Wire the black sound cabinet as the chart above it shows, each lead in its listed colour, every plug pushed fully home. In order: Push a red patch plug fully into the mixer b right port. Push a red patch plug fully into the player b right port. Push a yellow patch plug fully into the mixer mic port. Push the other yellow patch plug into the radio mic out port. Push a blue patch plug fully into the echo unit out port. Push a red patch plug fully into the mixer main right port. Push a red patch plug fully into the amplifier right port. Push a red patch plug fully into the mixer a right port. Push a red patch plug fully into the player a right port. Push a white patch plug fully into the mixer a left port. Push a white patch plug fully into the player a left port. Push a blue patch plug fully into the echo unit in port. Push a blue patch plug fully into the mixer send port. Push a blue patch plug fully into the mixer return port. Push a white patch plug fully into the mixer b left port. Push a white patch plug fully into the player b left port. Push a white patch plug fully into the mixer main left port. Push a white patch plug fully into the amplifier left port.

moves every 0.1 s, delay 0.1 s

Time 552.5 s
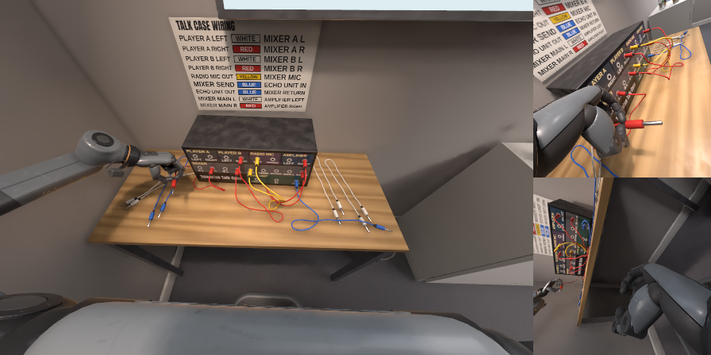C552 R541679241405481524512549586013t517526608i526567609m506544575r487541567e578598178 L426629346516598488422505438000t516464608i524448609m506456570r487459562e379559258 E502552

L530489486510531502500t502495498i500505497
L527490485510530502500
L524491485510530502500t502493497i500506496m500500499r500500499
L522491486511530502500
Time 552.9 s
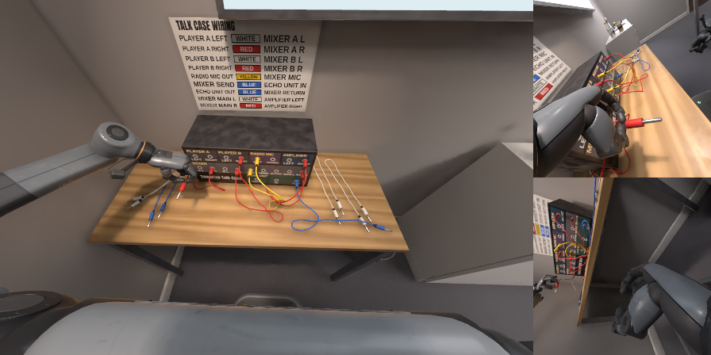C552 R541679241405481524512549586013t517526608i526567609m506544575r487541567e578598178 L439624340509600498402508480000t517463608i524448609m506456570r487459562e380560261 E502552

L520493487511530502500t501492496i499508495m500500498r500500498
L518494488512530502500
L516495488512530502500t502491496m500499498r500499498
L515496489512530502500i499509494m500499498
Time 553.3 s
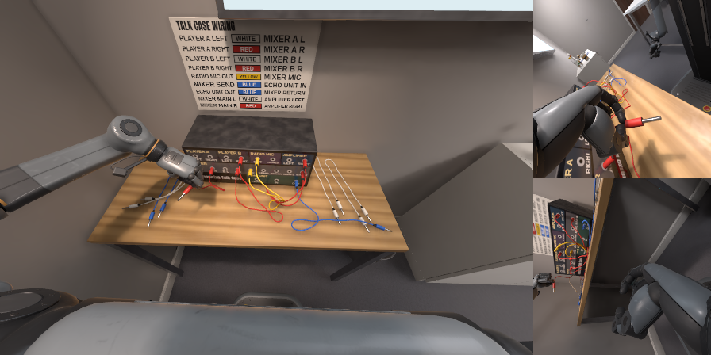C552 R541679241405481524512549586013t517526608i526567609m506544575r487541567e578598178 L447621334508599512404504526000t517463608i524448609m506456568r487459560e381562264 E502552

L513497490512529502500t502490495i499510494r500499498
L512497491512529502500
L511499492513529502500t502489494i499511493m500500498
L510500494513529502500
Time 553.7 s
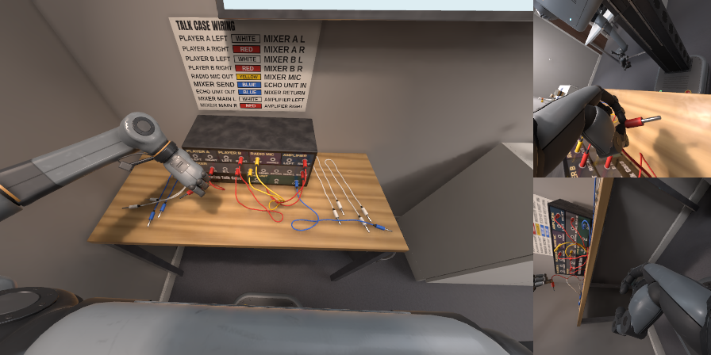C552 R541679241405481524512549586013t517526608i526567609m506544575r487541567e578598178 L454619330514595528428491569000t516463608i524449609m506455566r487458558e382563268 E502552

L508500494512529502500t502488494i499512492m500500498r500500499
L507501495512530503500
L506502496513530503500i499511493
L505502498513529502500t502492497i499508495
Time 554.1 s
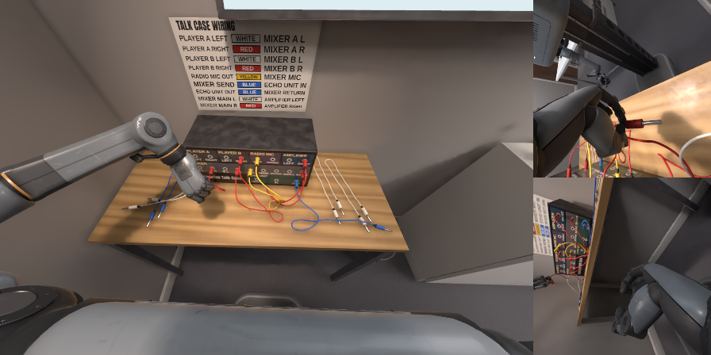C552 R541679241405481524512549586013t517526608i526567609m506544575r487541567e578598178 L458620328526589537466473590000t516463607i524449609m506455564r486458557e384564271 E502552

L504503500512529502500t502495498i499505497m500500502r500500501
L503503501512529502500t502496498m500501503r500501503
L501503503513529502500m500501504r500501504
L499503504513529503500
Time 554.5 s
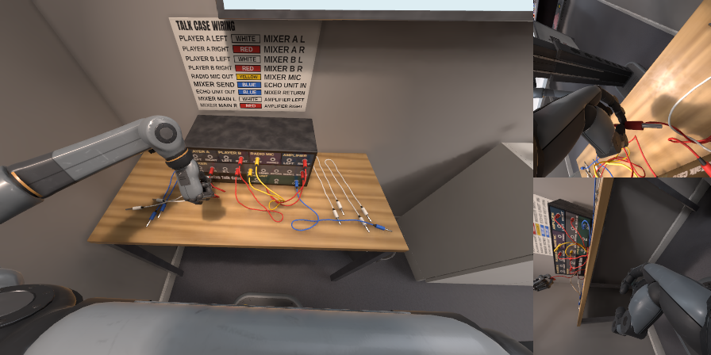C552 R541679241405481524512549586013t517526608i526567609m506544575r487541567e578598178 L460621328541583539507455589000t516463608i524449610m506456566r487458559e384564273 E502552

L495503507514529503500
L492502510514529503500m500500502r500500501
L486497515515528503500
L478490521516526503500
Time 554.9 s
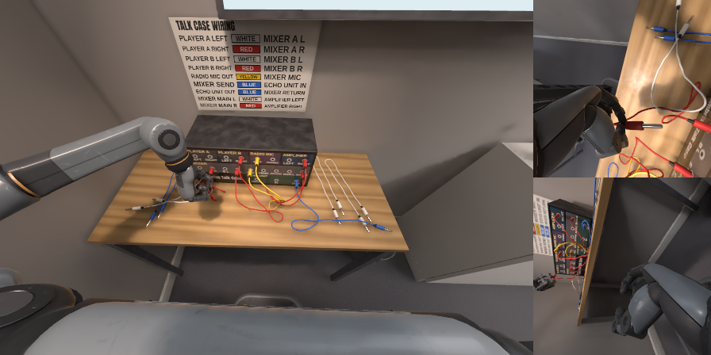C552 R541679241405481524512549586013t517526608i526567609m506544575r487541567e578598178 L458622332554577535544440566000t516463608i524449610m506456569r487459561e383561271 E502552

L479490519513519502500
L489494510507509501500
L498503504
L501512505
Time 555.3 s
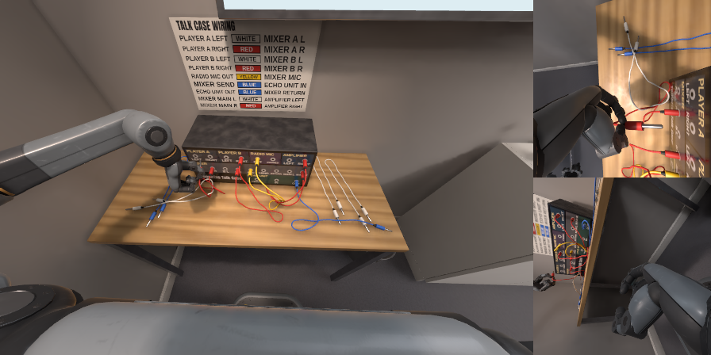C552 R541679241405481524512549586013t517526608i526567609m506544575r487541567e578598178 L451618338560573533558432545000t516463608i524449610m506456570r487459562e382558268 E502552

L501514506
hold
hold
hold
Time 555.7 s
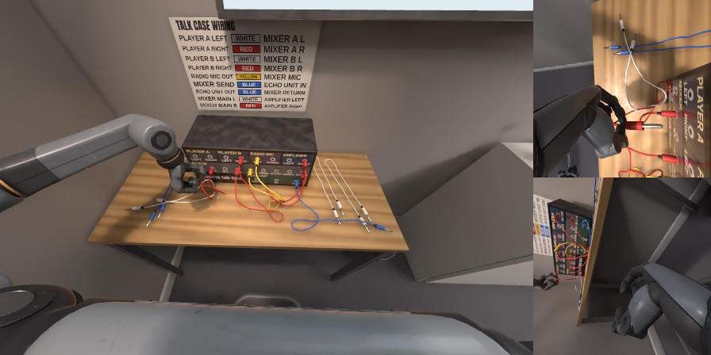C552 R541679240405481524512549586013t517526608i526567609m506544575r487541567e578598178 L451623340559573533558432545000t516463608i524449610m506456570r487459562e382560269 E502552

hold
L501502504499500500500
L502504508498500500500
L503504511497501500500
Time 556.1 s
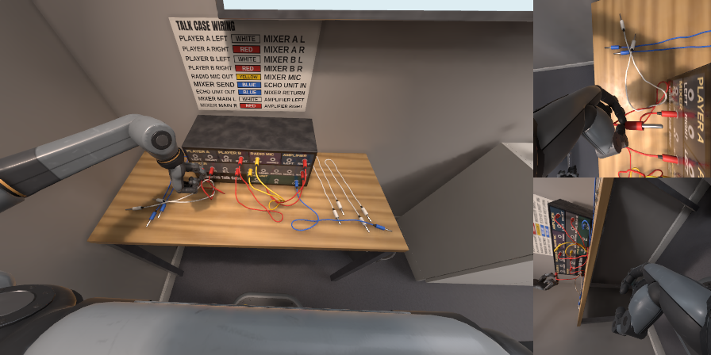C552 R541679241405480524512549586013t517526608i526567609m506544575r487541567e578598178 L451623340559573533558432545000t516463608i524449610m506456570r487459562e383561270 E502552

L504504512496501500500
L504505512496501500500
L504505511497500500500
L504504511
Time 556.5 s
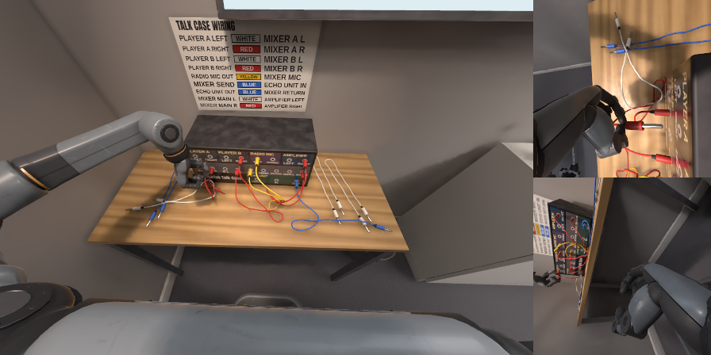C552 R541679241405481524512549586013t517526608i526567609m506544575r487541567e578598178 L453625345560575528559435548000t516463608i524449610m506456570r487459562e386565276 E502552

L503504509500500500500
hold
hold
L500500500500500500500
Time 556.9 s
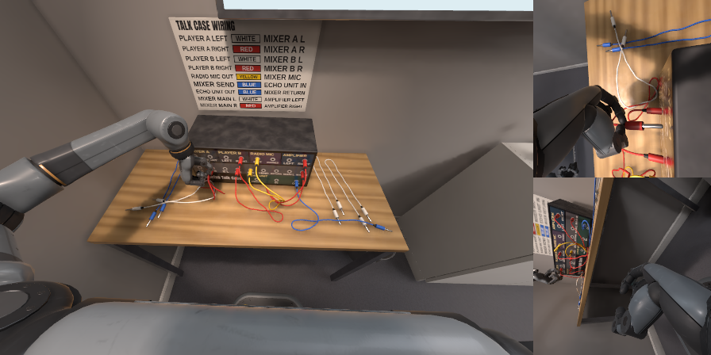C552 R541679241405481524512549586013t517526608i526567609m506544575r487541567e578598178 L454627349560575527559435549000t516463608i524449610m506456570r487459562e388567279 E502552

hold
hold
L500498501
L500497501
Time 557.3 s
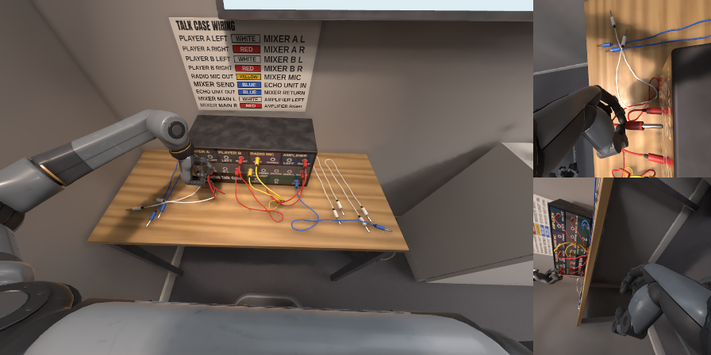C552 R541679241405481524512549586013t517526608i526567609m506544575r487541567e578598178 L454627349560575527559436549000t516463608i524449610m506456570r487459562e388567279 E502552

L500497501
hold
L500500500
hold
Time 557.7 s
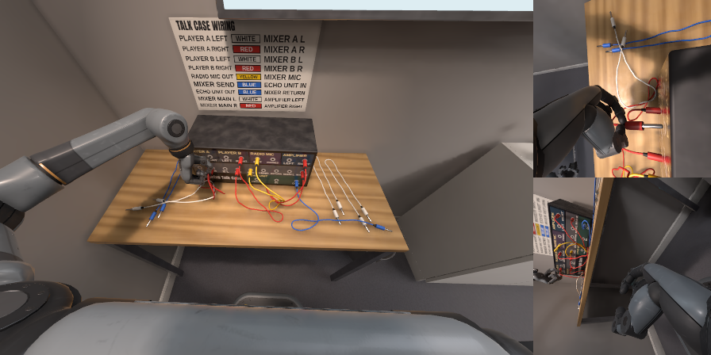C552 R541679241405481524512549586013t517526608i526567609m506544575r487541567e578598178 L454626349560575527559435549000t516463608i524449610m506456570r487459562e388567279 E502552

hold
L500499500
L501499502
L500499503
L500499504
L500499504
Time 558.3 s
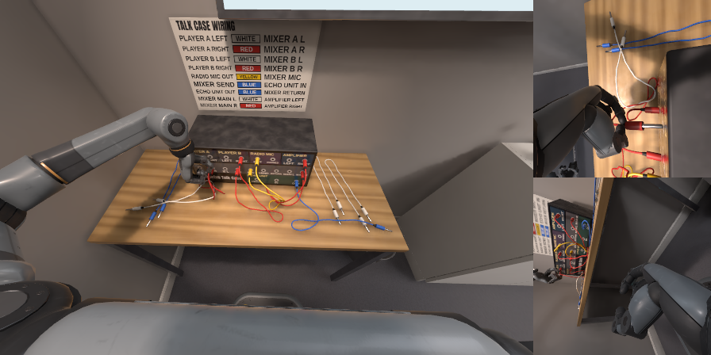C552 R541679241405481524512549586013t517526608i526567609m506544575r487541567e578598178 L454626350560575527559435549000t516463608i524449610m506456570r487459562e389567280 E502552

L499499503
L498497502501500500500
L497495501502499500500
L496495500502498500500
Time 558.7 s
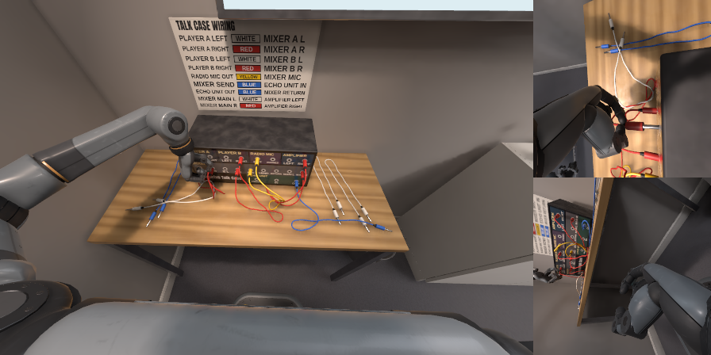C552 R541679241405481524512549586013t517526608i526567609m506544575r487541567e578598178 L454625351560575528559435549000t516463608i524449610m506456570r487459562e389567280 E502552

L496496500502498500500
L496496501502499500500
L496496501502499501500t503493497i500506496m500500499
hold
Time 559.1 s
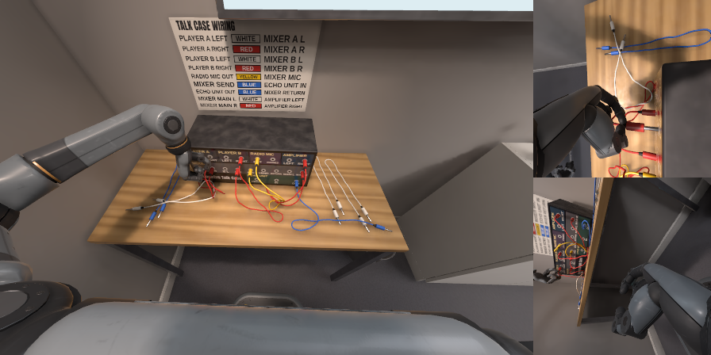C552 R541679241405481524512549586013t517526608i526567609m506544575r487541567e578598178 L452623352559574531558434548000t515463608i524449609m506456570r487459562e387565279 E502552

L499498500
Lt503491496i499508495m500500498r500500498
hold
L500499501t503490495i499509494
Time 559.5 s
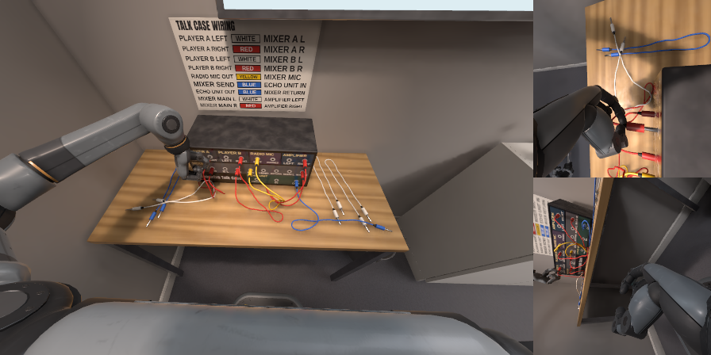C552 R541679241405481524512549586013t517526608i526567609m506544575r487541567e578598178 L451622352558575532558434548000t515463608i524449609m506456568r487459561e387565278 E502552

L500499505
L500500509t504489494i499510493m500499498r500499498
L500500512
L501499512t504488494i499512492m500499498
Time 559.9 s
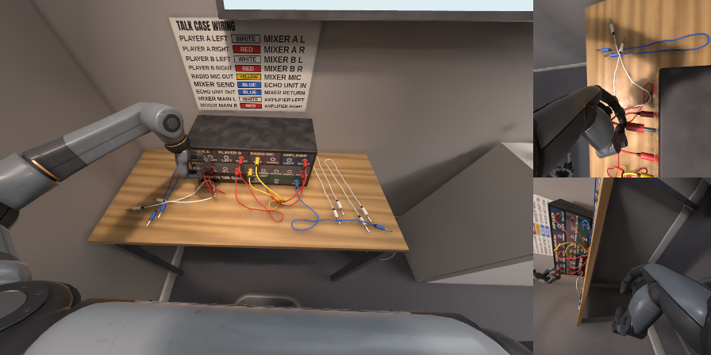C552 R541679241405481524512549586013t517526608i526567609m506544575r487541567e578598179 L451623353558575532558434548000t515462608i524449610m506456567r487458559e388565280 E502552

L501499512
L500500511
L500500511
L501499513t505488493m500500499r500500499
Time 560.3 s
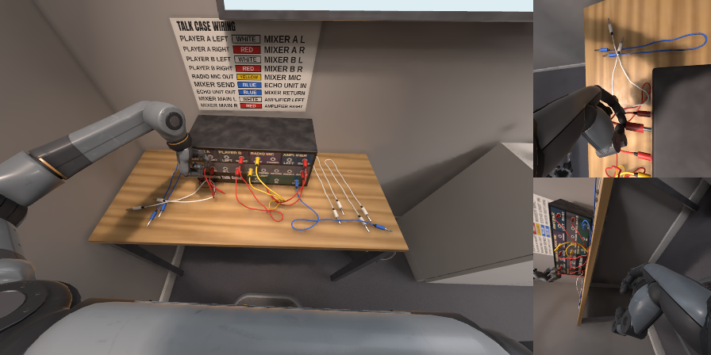C552 R541679241405480524512549586013t517526608i526567609m506544575r487541567e578598179 L452623355558575531558434548000t514462608i524448610m506455565r487458558e389566282 E502552

L501499514
L501500513501500499500
hold
hold
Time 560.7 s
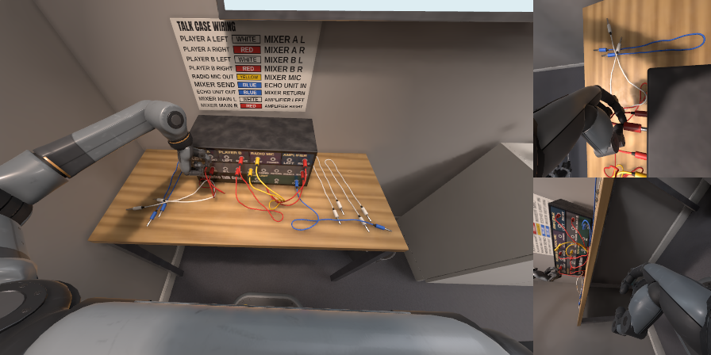C552 R541679241405480524512549586013t517526608i526567609m506544575r487541567e578598179 L452623357559575532557434549000t511460607i524447611m506455564r486458557e390567283 E502552

L500499510502499500500i499515490m500500499
L500500511
hold
L500499511
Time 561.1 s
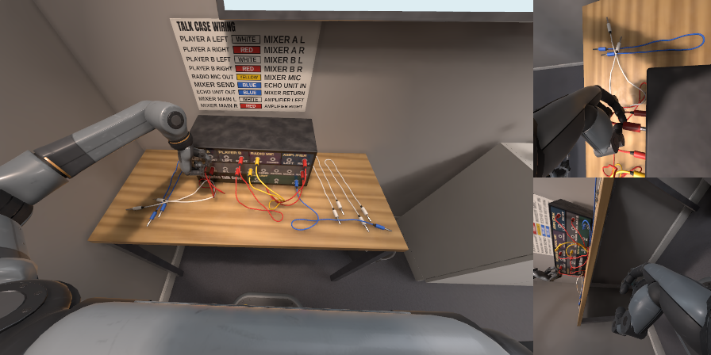C552 R541679241405480524512549586013t517526608i526567609m506544575r487541567e578598179 L452623357558574533557434549000t511460607i524447611m506455563r486458557e390567283 E502552

L500500510
L500500509501499500500
L500500508
L500500509
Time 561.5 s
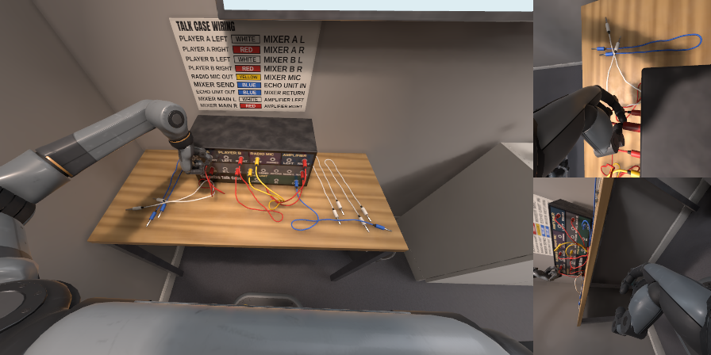C552 R541679241405480524512549586013t517526608i526567609m506544575r487541567e578598179 L452623358558574534557434549000t511460607i524447611m506455563r486458557e391567284 E502552

L500500510
hold
hold
L501500499500500500500t507490495
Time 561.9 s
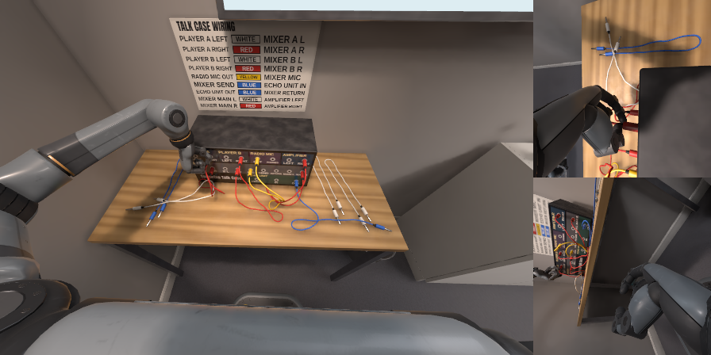C552 R541679241405480524512549586013t517526608i526567609m506544575r487541567e578598179 L452623359558574534556434549000t511460607i524447611m506455563r486458557e391567284 E502552

L501499496t506495497i499509493m500500503r500500502
Lt503505500i500496496m500502507r500501505
Lt502512501i501487499m500500508r500501505
L500499498501500500500t502514502i501486499m500500506r500501505
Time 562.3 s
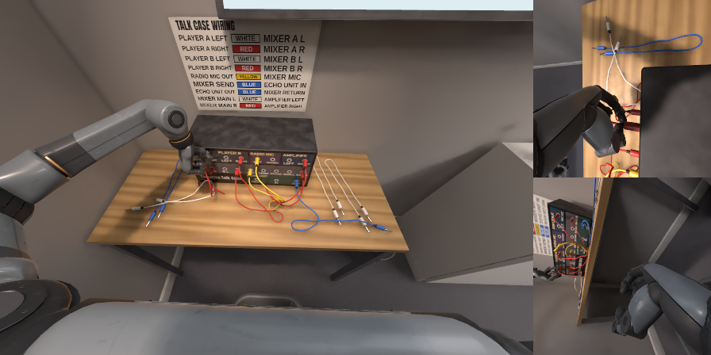C552 R541679240405481524512549586013t517526608i526567609m506544575r487541567e578598178 L452623357558574534556434550000t513461606i524447610m506456566r487458559e390567282 E502552

L499499498t503511502m500500506r500501505
L492491496t502505500i500497499r500501505
L485482490500499501500t502501500m500500503
L484477478500493504500t501499499i500501500r500500501
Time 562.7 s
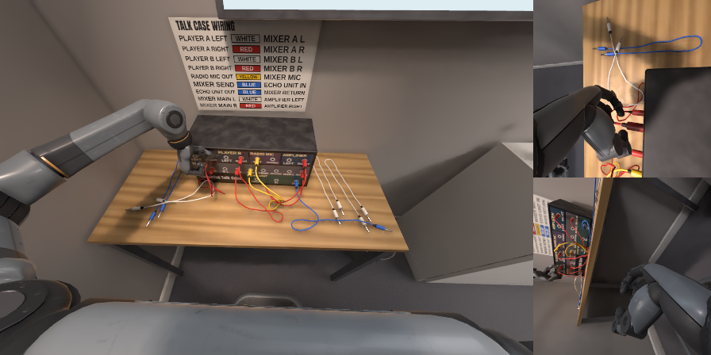C552 R541679240405481524512549586013t517526608i526567609m506544575r487541567e578598178 L451621357558574534556433549013t517474608i526433609m506457574r487460566e389565281 E502552

L486477469499486509500
L483478466498481512500
L478479468497478514500
L469481475496477515500
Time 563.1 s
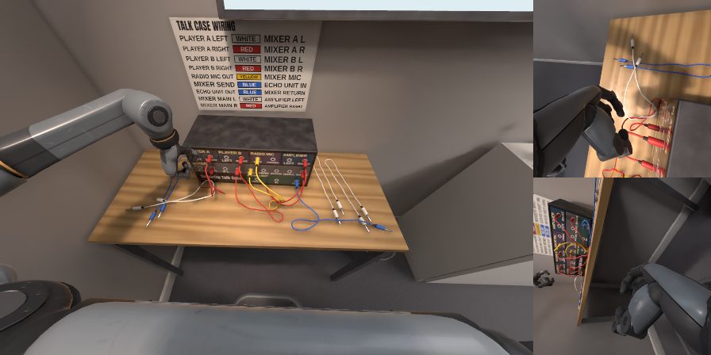C552 R541679241405480524512549586013t517526608i526567609m506544575r487541567e578598178 L443612346542580543554440559012t517473607i526434609m506456575r487460567e384556274 E502552

L462484483494476515500
L458489489493476514500
L456494493492476513500
L456503495491476512500
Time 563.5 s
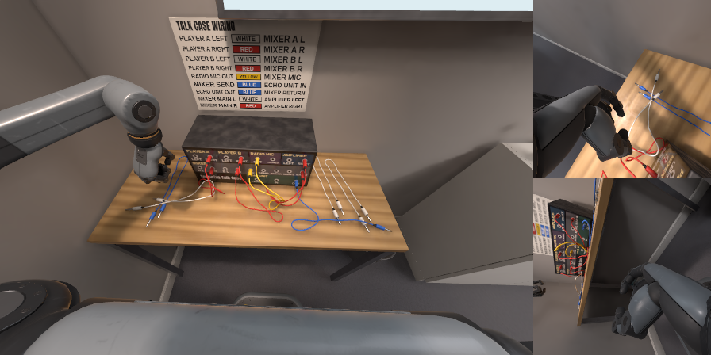C552 R541679241405480524512549586013t517526608i526567609m506544575r487541567e578598178 L427605337508589546541455580012t518473607i526434609m506456575r487460567e382549269 E502552

L457512497490476512500
L460520498488477511500e505504511
L463526499488477510500e507500515
L466530500488477509500e509504519
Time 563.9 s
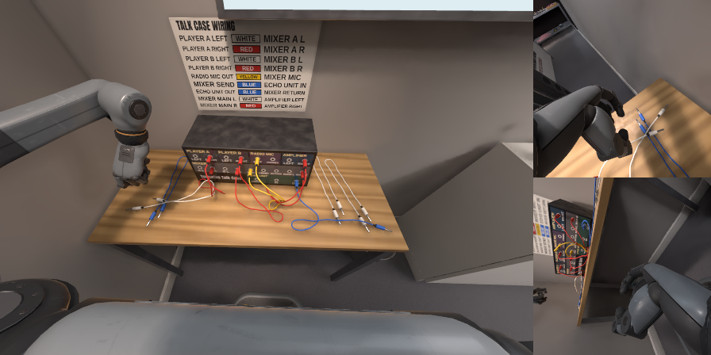C552 R541679241405481524512549586013t517526608i526567609m506544575r487541567e578598178 L407610335479593529516474595012t518473607i526434609m506456575r487460567e383550272 E502552

L468533500488476507500e510508522
L469538500491475505500e510513518
L470542500496474502500
L474545500499475500500
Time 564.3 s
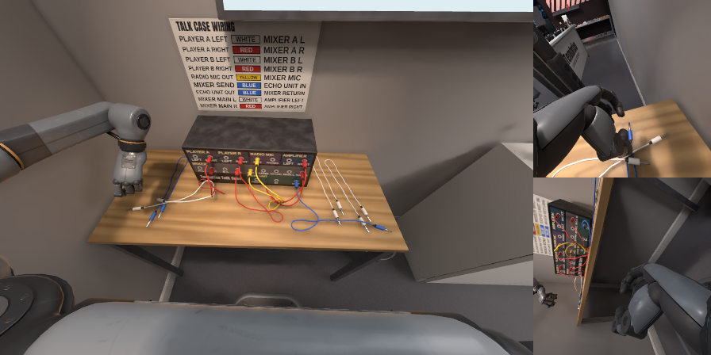C552 R541679241405480524512549586013t517526608i526567609m506544575r487541567e577598178 L392625334463593502481491598012t518473607i526434609m506456575r487460567e387554280 E502552

L479546500500475500500
L488542501501478500500
L496538501501482500500
L500531501501489500500
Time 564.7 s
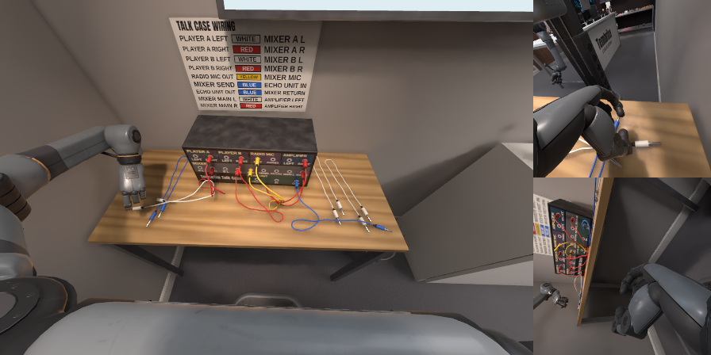C552 R541679241405481524512549586013t517526608i526567609m506544575r487541567e578598178 L384645333466593485444493583012t518473607i526434609m506456575r487460567e393568286 E502552

L500524501501495500500
L500513500501498500500
hold
hold
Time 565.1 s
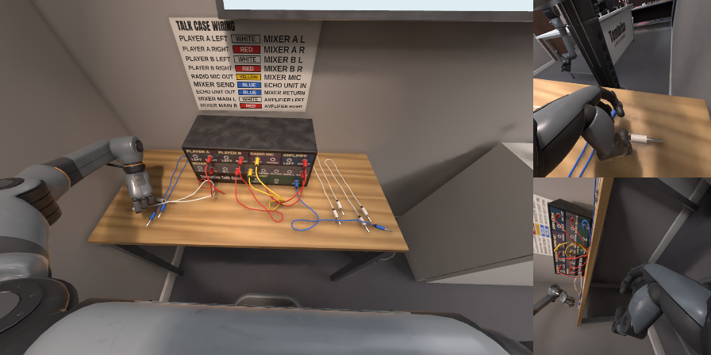C552 R541679241405481524512549586013t517526608i526567609m506544575r487541567e578598178 L384654333467593483438492578012t518473607i526434609m506456575r487460567e395572287 E502552

hold
hold
L500501501
L499503501
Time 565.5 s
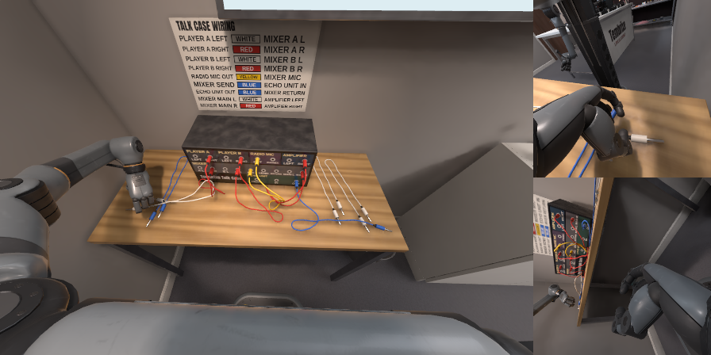C552 R541679241405481524512549586013t517526608i526567609m506544575r487541567e578598178 L384654333467593483438492578012t518473607i526434609m506456575r487460567e395572287 E502552

L498505501
L499505501
L499505502500501501500
L498505502
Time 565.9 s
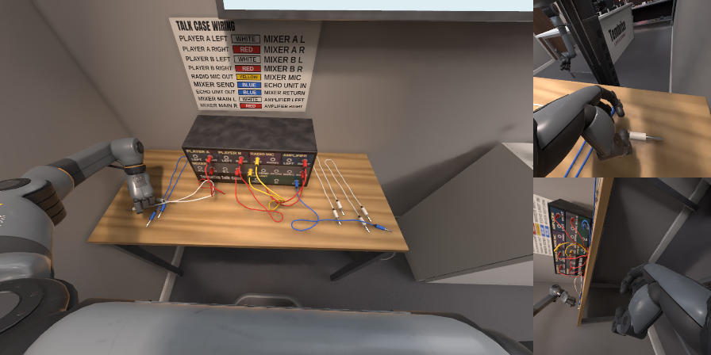C552 R541679241405481524512549586013t517526608i526567609m506544575r487541567e578598178 L383656334467593483438492578012t518473607i526434609m506456575r487460567e396573288 E502552

L499505502
L499505501
L499505501
L498506501
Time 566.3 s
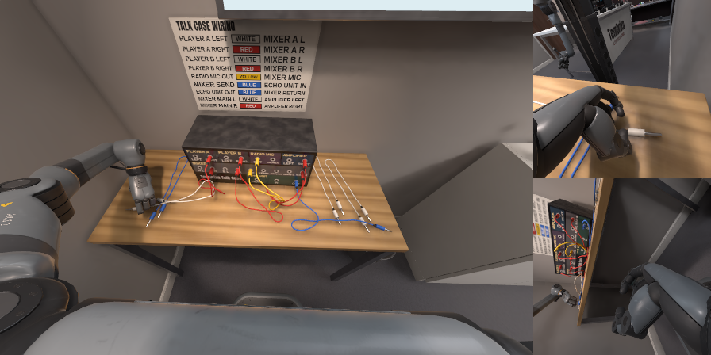C552 R541679241405481524512549586013t517526608i526567609m506544575r487541567e578598178 L382658334466593484439491578012t518473607i526434609m506456575r487460567e398575290 E502552

L499506501
L499505501
L499505501
L500506501
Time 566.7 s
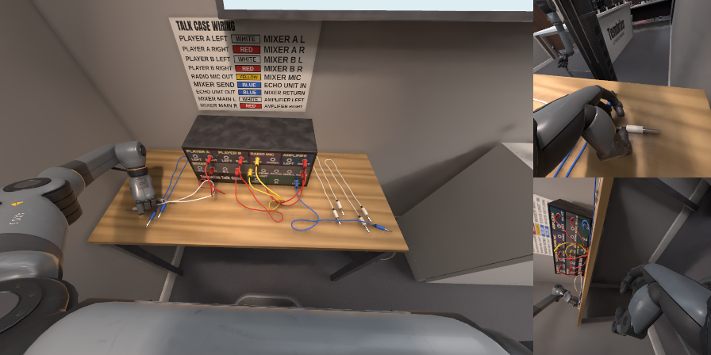C552 R541679241405481524512549586013t517526608i526567609m506544575r487541567e578598178 L382661335466593484438491578012t518473607i526434609m506456575r487460567e400576291 E502552

L500506500
L500505500
L500506500
L500506500
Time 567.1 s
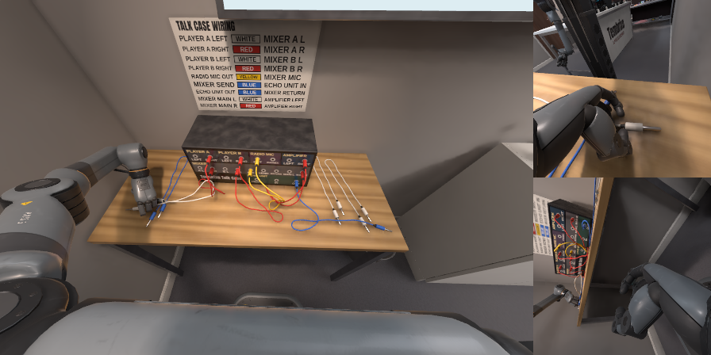C552 R541679241405481524512549586013t517526608i526567609m506544575r487541567e578598178 L382664335466593484438492578012t518473607i526434609m506456575r487460567e403578292 E502552

L500506500
L500506500
L500500500
Li500499501
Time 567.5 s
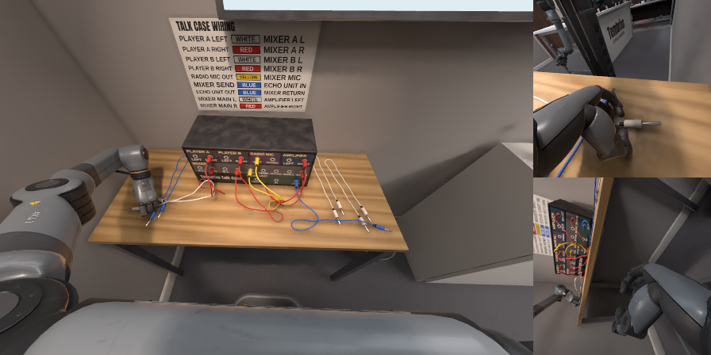C552 R541679241405480524512549586013t517526608i526567609m506544575r487541567e577598179 L382665335466593483439492578011t518473607i526435608m506456575r487460567e404579293 E502552

hold
hold
hold
hold
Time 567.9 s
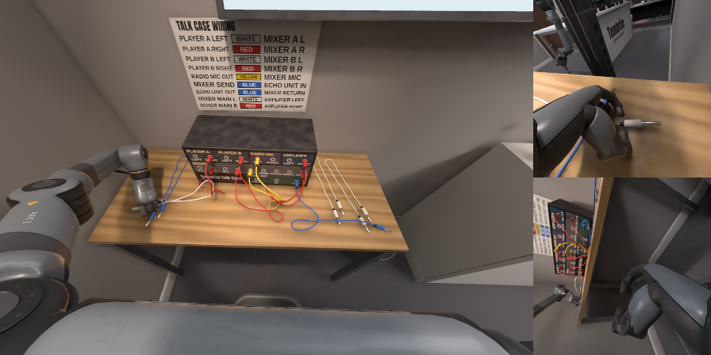C552 R541679241405480524512549586013t517526608i526567609m506544575r487541567e578598178 L382665335466593484439492578011t518473607i526434609m506456575r487460567e403579293 E502552

hold
Lt500499500i500502500
Lt500495500i500505500
hold
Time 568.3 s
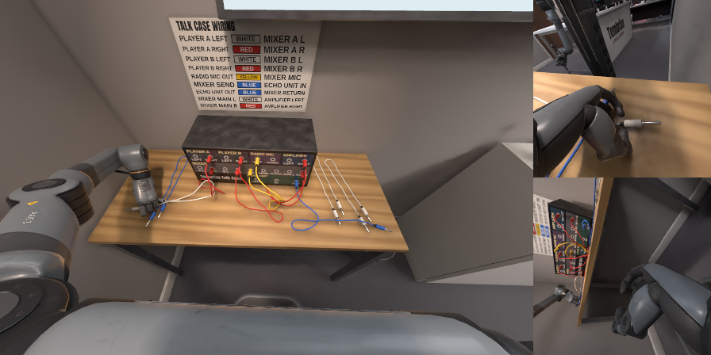C552 R541679241405481524512549586013t517526608i526567609m506544575r487541567e578598178 L382665335466593484439492578010t518472607i526436609m506456575r487460567e403579293 E502552

Li500505500
Li500505500
Li500505500
Lt500499500i500505500
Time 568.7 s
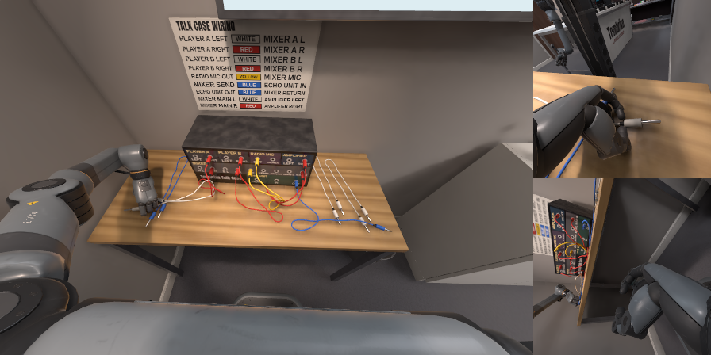C552 R541679241405481524512549586013t517526608i526567609m506544575r487541567e578598178 L382665335466593484439491578003t518468607i525441609m506456575r487460567e403579293 E502552

Lt499497500i499505500
Lt499496500i499505500
L500501500t500501500i500501500
Lt501496498i500504497m500500499r500500499
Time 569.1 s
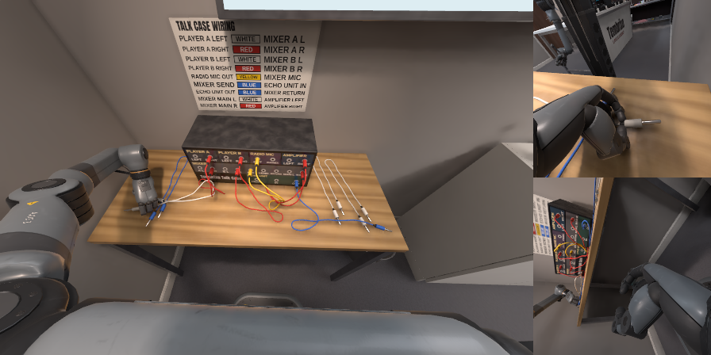C552 R541679241405480524512549586013t517526608i526567609m506544575r487541567e578598178 L382665335466593484439491578000t517466607i525446610m506456575r487460567e403579293 E502552

Lt501492497i499508495m500500497r500500497
Lt501489496i499510494
Lt501494498i499507496m500500497r500500497
Lt501494498m500500497r500500497
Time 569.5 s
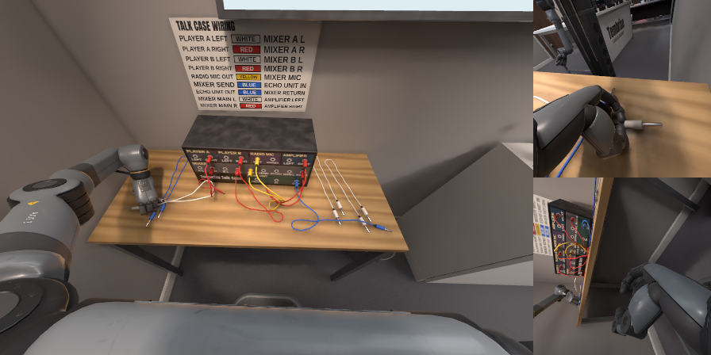C552 R541679241405481524512549586013t517526608i526567609m506544575r487541567e578598178 L382665335466593484439491578000t517464606i524448608m506456573r487460564e403579293 E502552

L500501500t501496499i499505498m500500497
Lm500500497r500500497
Lt501495499i499506497m500500497r500500497
Lt502493498i500507496m500500497
